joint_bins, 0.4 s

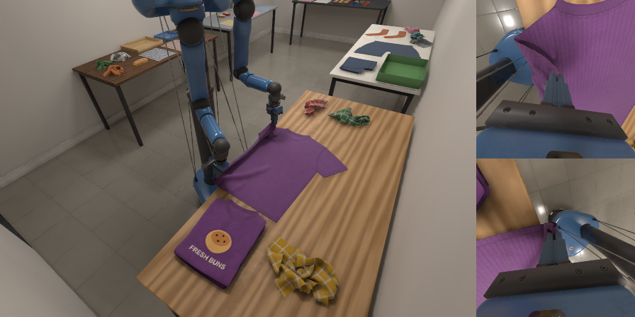R joints 35 -10 98 -8 -99 -119, 265 -381 869, -24 0 -97, -97 10 24, 4. L joints -21 -14 112 -1 -95 -90, 345 119 924, 6 0 -100, 93 -35 5, 3. Torso joints 835. Base. Camera 858 -1035 1798, -41 60 -68, 84 54 -4

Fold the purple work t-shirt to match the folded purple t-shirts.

127 132 123 132 135 130 0 136 162 86 130 121 105 0 128 128 128 128
